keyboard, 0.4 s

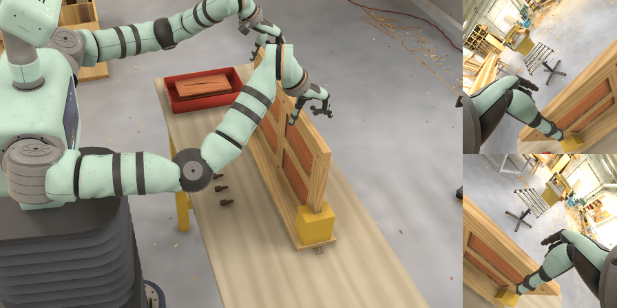R 188 735 949, 0 100 0, 96 0 28, 60, tips 13 -10 103, 13 88 104, 6 36 64. L 105 735 1237, 0 100 0, -96 -1 -28, 60, tips 13 10 103, 13 -89 104, 5 -36 63. Base. Camera 1075, 0 67 75, 100 0 0

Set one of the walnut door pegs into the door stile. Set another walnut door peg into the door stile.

R> a13 r2 k1 q3 l1 x7 thumb 0 9 0 index 0 -4 1 middle 0 0 -1 L> a7 r3 s5 i1 e3 l1 x8 thumb 0 -8 1 index 0 9 2
